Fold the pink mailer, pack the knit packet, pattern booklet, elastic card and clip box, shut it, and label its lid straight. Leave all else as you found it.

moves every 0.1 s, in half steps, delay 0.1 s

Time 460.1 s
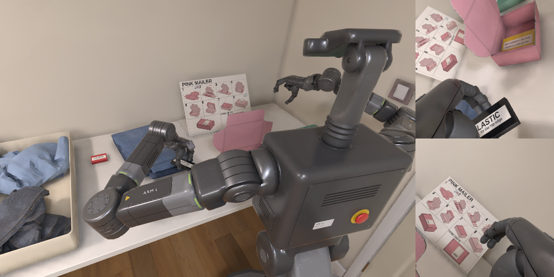C534 R592618516473591532441458568059t515509624i524584625m507584625r490540566l479539560e685608448 L489662443499600500450500413040t515483624i524428626m506427625r490458556l478458551e450630352

L615496531500514500500
L612498533500516500500
L610504537500522500500
L607510547500528497500
L601518553500532497500
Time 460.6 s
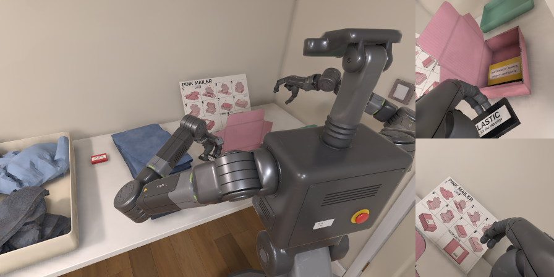C534 R592618516473591532441458568059t515509624i524584625m507584625r490540566l479539560e685608448 L516662452500600500439500421040t515483624i524428626m506427625r490458556l478458551e459643375

L599522560502536499500
L597526561500538500500
L596526562500538500500
L594526561502536499500t500488499i500507499r500499500
L589522557502534499500
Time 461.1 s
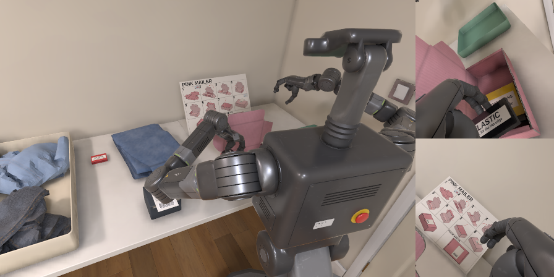C534 R592618517472591532441458568059t515509624i524584625m507584625r490540566l479539560e685608448 L540667467500600499419499442040t515483624i524428626m506427625r490458556l478458551e476648398

L560514536503522500500
L525504514503510500500
hold
hold
hold
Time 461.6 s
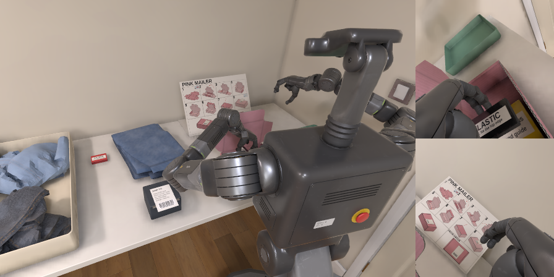C534 R592618517472591532441458569059t515509624i524584625m507584625r490540566l479539560e685608448 L552671475500600500410500456040t515483625i525428626m506427625r490457556l478458551e486647408

hold
hold
L498500497
hold
L496498498
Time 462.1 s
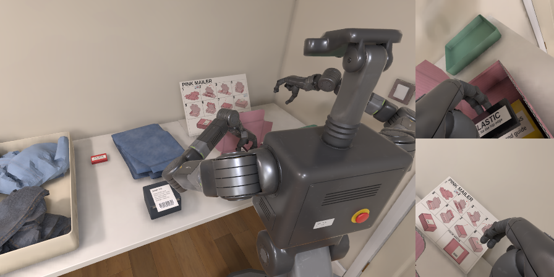C534 R592618517472591532441458568059t515509624i524584625m507584625r490540566l479539560e685608448 L552671475500600500410500456040t515483625i525428626m506427625r490457556l478458551e486647408

hold
hold
L499522498t502487498
L500548497
L499566496
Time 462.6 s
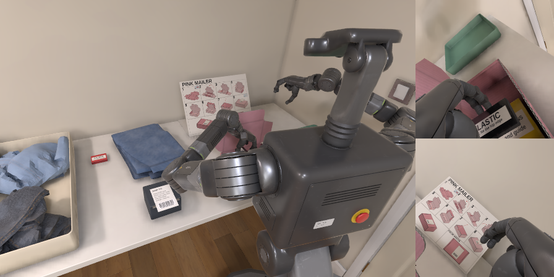C534 R592618517472591532441458568059t515509624i524584625m507584625r490540566l479539560e685608448 L552673475500600500410500456040t515483625i525428626m506427625r490457556l478458551e486647408

L500562497
L499548498500498500500
L499532498
L499520498
L499516498
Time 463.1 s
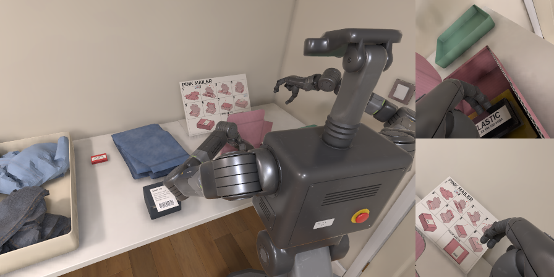C534 R592618517472591532441458568059t515509624i524584625m507584625r490540566l479539560e685608448 L552686475500600500411500455040t515483625i525428626m506427625r490457556l478458551e487652404

L499510498
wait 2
Lt501494499i499503499m500503499
Lt500501500i500501500m500501500
Li500499500m500499500
Lt500501500i500498500m500498500
Lt500502500i500497500m500497500
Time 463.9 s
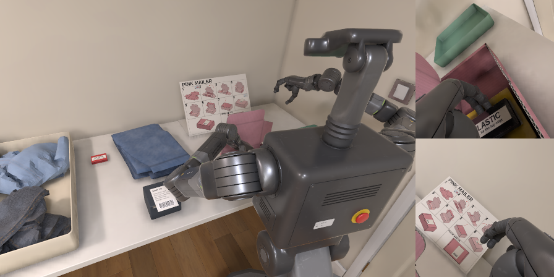C534 R592618516472591532441458568059t515509624i524584625m507584625r490540566l479539560e685608448 L552687475500600500411500455043t515485624i525427625m507426625r490457556l478458551e488653404

Lt500503500i500496500m500497500
Lt500509500i500488500m500491500r500501502l500501503
Lt500510500i499485500m500491500r500502506
Lt500510500i499486500m500491500r500501505l501502506
Li499491499m500494500r500501503
Lt500500499r500500502l500500503
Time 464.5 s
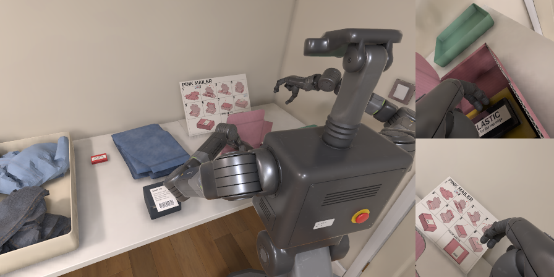C534 R592618516472591532441458568059t515509624i524584625m507584625r490540566l479539560e685608448 L552687475500600500411500455064t515494624i524413625m507417625r490459561l478460554e488653403

Lt500498500i500499500m500498501r500501505l500500503
Lt500493500i500504501m500502501r500501503
Lt500488500i500508501m500505500r500500499l501500499
Lt500487500i500508501m500505500
L499494496i500505500r500500498
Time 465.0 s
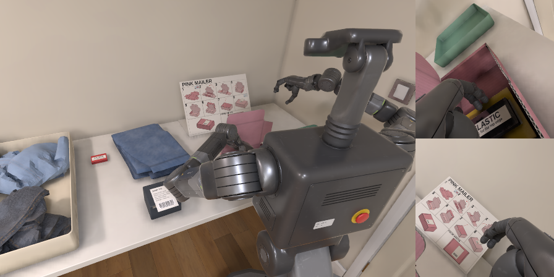C534 R592618516472591532441458568059t515509624i524584625m507584625r490540566l479539560e685608448 L552687475500600500411500455061t515491624i523413626m507417625r490460565l479460559e488653403

L499458496t500498500i500501500m500499500
L498416494t500509501i500496500m500492501r500500502l500500502
L497390485t500515500i500492500m500488501l500501502
L495394472t500513500l500500502
L485414462500496500500r500500502l500500501
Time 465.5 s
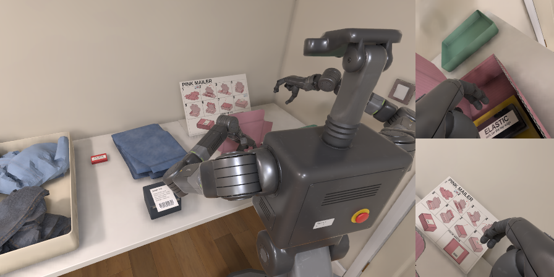C534 R592618517472591532441458568059t515509624i524584625m507584625r490540566l479539560e685608448 L552675475500600500411500455062t515490625i523413626m507414626r490460564l479460558e486649406

L471434459500490500500l500500501
L444448466499478498500
L419452476499468498500
L405456487499462498500
L404460489498462501500
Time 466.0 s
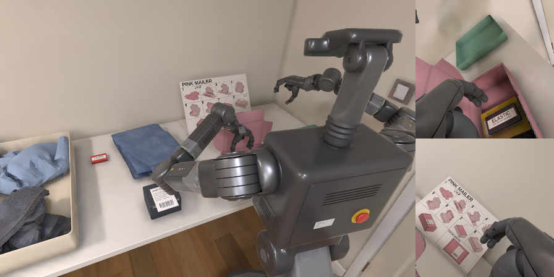C534 R592618516472591532441458568059t515509624i524584625m507584625r490540566l479539560e685608448 L543659467500600501417500444074t515498625i523409626m507409626r490460566l479461559e476645402

L407460493498462501500
L407460493500462500500
L405460494500462500500
L407462493500462500500
L407460493500462500500
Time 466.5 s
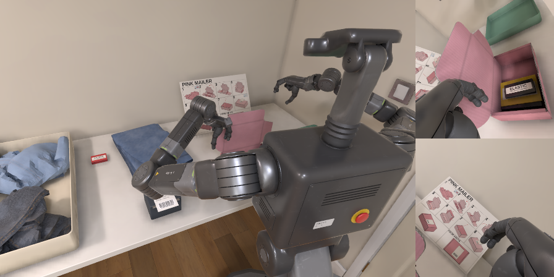C534 R592618517472591532441458568059t515509624i524584625m507584625r490540566l479539560e685608448 L520649465501600500439500421074t515498625i523409626m507409626r490460566l479461560e464640392

L407460493500462500500e470478468
L407460493500462503500
L406462495500460503500
L406462495500460500500
L408462494500462500500
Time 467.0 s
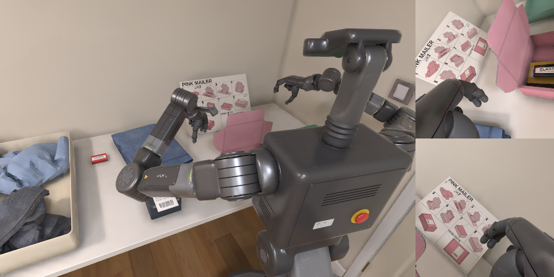C534 R592618516472591532441458568059t515509624i524584625m507584625r490540566l479539560e685608448 L497640463500600500468500405074t515498625i523409626m507409626r490460566l479461560e457634383

L407460493500462500500
L407460493500462500500
L407460493500460500500
L409462493500462503500
L408460494500462503500
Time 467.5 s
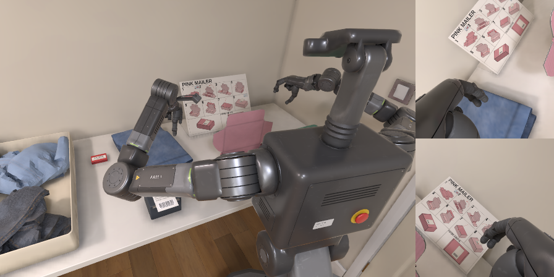C534 R592618516472591532441458568059t515509624i524584625m507584625r490540566l479539560e685608448 L475631462501600500500500400074t515498625i523409626m507409626r490460566l479461560e451627377

L408460494501462502500
L407460493500460500500
L414462492500464500500
L442474494500476500500
hold
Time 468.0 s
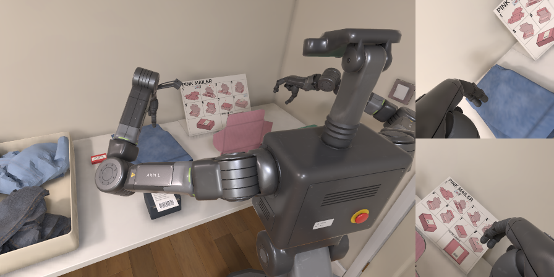C534 R592618516472591532441458568059t515509624i524584625m507584625r490540566l479539560e685608448 L452622460501600500532500405074t515498625i523409626m507409626r490460566l479461560e448620375

hold
hold
hold
hold
hold
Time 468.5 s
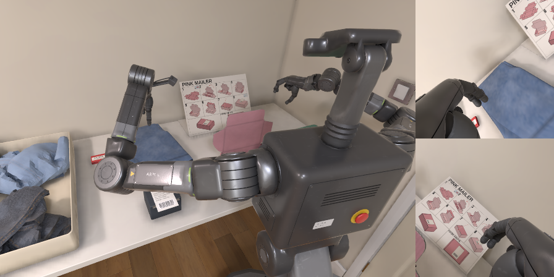C534 R592618516472591532441458568059t515509624i524584625m507584625r490540566l479539560e685608448 L449621460500600500536500407074t515498625i523409626m507409626r490460566l479461559e448620375

L504498499
hold
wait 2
B500501499
B501508493
B502521482
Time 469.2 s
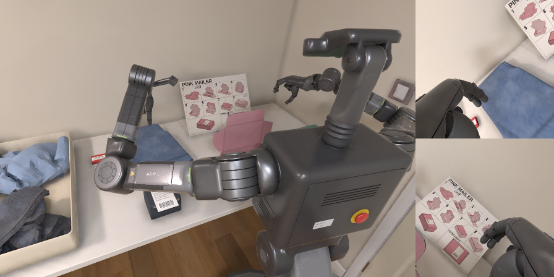C534 R592618516472591532441458568059t515509624i524584625m507584625r490540566l479539560e685608448 L449621460500600500536500407074t515498625i523409626m507409626r490460566l479461559e448620376

B504536470
B505546462
B506551459
B506549460
B505541466
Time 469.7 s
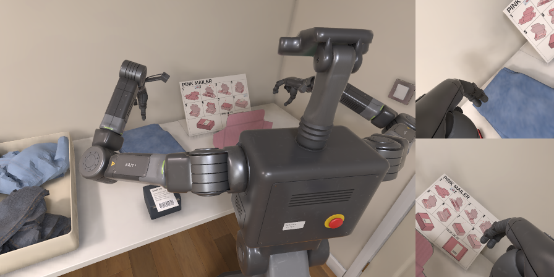C534 R588618511476591535448458574059t515509624i524584625m507584625r490540566l479539560e674608434 L441621471500600500525500403074t515498625i523409626m507409626r490460566l479461559e431620387

B503529475
B502513488
hold
hold
hold
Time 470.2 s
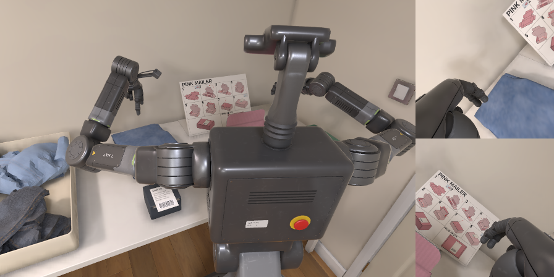C534 R587618509479591537454458578059t515509624i524584625m507584625r490540566l479539560e667608423 L437621480500600500518500402074t515498625i523409626m507409626r490460566l479461560e420620397

hold
hold
hold
hold
hold
